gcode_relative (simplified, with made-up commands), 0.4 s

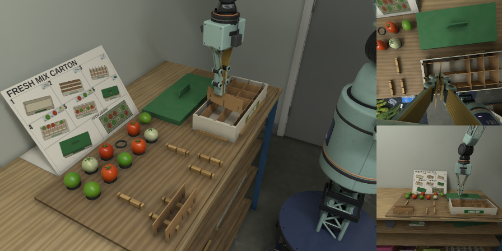R 530 275 169, -1 2 -100, -25 -97 -2, 2. Base. Camera 161 1184 695, 39 -72 -58, -88 -48 1

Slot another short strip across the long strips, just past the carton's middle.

G91 G1 X5.0 Y-63.0 Z-11.3 A-0.1 B-0.1 C12.2 S0.0
